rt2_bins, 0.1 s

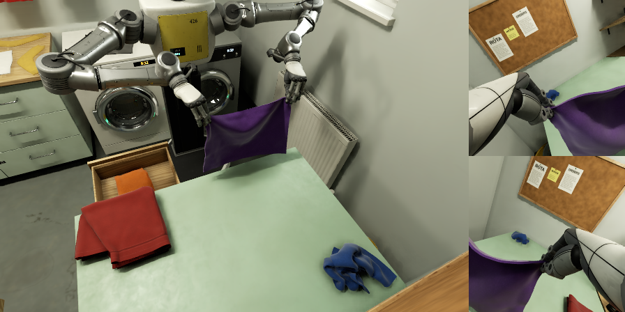R 597 -69 1132, 34 23 -91, 92 15 38, 0, tips 18 46 134, 26 54 136, 8 55 137, -11 52 131. L 591 287 1132, 35 -21 -91, -92 11 -37, 0, tips 17 -44 134, 26 -54 136, 8 -54 137, -11 -51 131. Base. Camera 1276 -277 1748, -59 29 -75, 39 92 5

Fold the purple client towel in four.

0 124 122 125 127 130 128 254 128 128 128 128 128 128 128 128 128 128 128 128 125 124 125 127 130 126 255 128 128 128 128 128 128 128 128 128 128 128 128 128 128 128
